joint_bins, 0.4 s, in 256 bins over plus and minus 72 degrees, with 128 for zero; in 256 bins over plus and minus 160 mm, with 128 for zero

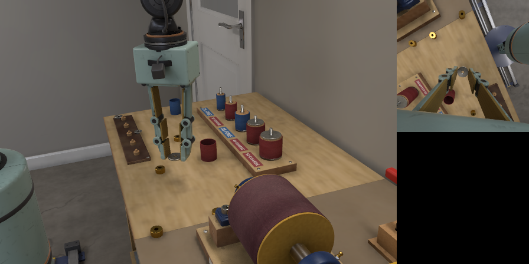R joints 105 21 135 -3 25 -68, -109 -483 890, -2 2 -100, 58 82 0, 36. Torso joints 19. Base. Camera -930 -314 1300, 88 -24 -41, -29 -95 -6

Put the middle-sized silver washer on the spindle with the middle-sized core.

115 132 114 128 138 141 45 128 128 128 128
